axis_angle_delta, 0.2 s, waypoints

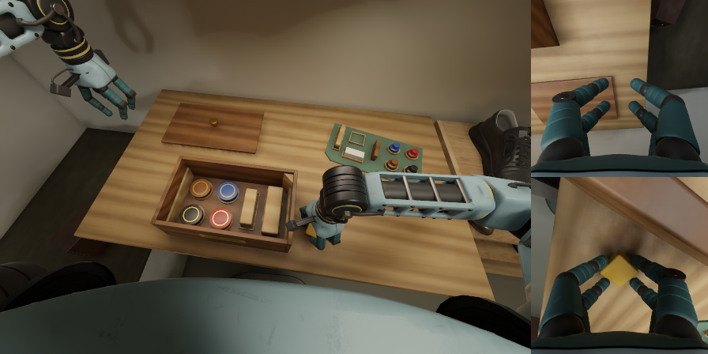R 280 -111 824, 0 0 -100, 92 40 0, 28, tips 18 -22 131, 19 22 131, -19 23 131, -19 -23 131. L 512 419 976, 0 0 -100, 17 99 0, 28, tips 19 22 131, 19 -22 131, -19 -21 131, -19 22 131. Base. Camera 120 6 1353, 50 4 -87, 8 -100 0

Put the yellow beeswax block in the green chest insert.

right position: 0.0 0.0 -0.1; gripper: 0.6; thumb: 0.0 0.5 -0.1; index: 0.0 -0.7 -0.2; middle: 0.0 -0.6 -0.1; ring: 0.0 0.6 -0.2
left position: 0.0 0.0 0.0; rotation: 0.91 0.40 0.00 0.1; gripper: 2.8; thumb: 0.0 0.0 0.0; index: 0.0 0.0 0.0; middle: 0.0 0.0 0.0; ring: 0.0 0.0 0.0
base: 0.0 0.0 0.0
